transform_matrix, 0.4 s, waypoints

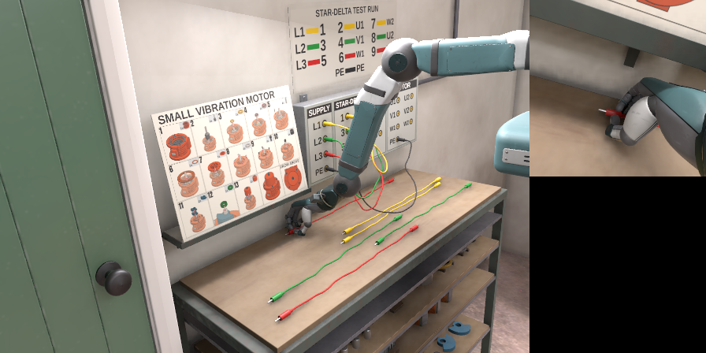R 676 215 872, 17 42 -89, 97 -20 9, 3, tips 18 33 106, 18 58 108, 7 43 74. Camera -183 1025 1472, 72 -61 -33, -66 -74 -9
matrix: 0.144 0.975 0.170 0.676 0.884 -0.204 0.420 0.215 0.444 0.090 -0.892 0.872; gripper: 0.003; thumb: 0.018 0.033 0.106; index: 0.018 0.058 0.108; middle: 0.007 0.043 0.074

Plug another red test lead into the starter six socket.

matrix: 0.143 0.975 0.170 0.677 0.884 -0.203 0.420 0.214 0.444 0.090 -0.891 0.869; gripper: 0.000; thumb: 0.018 0.039 0.103; index: 0.019 0.050 0.105; middle: 0.007 0.043 0.072
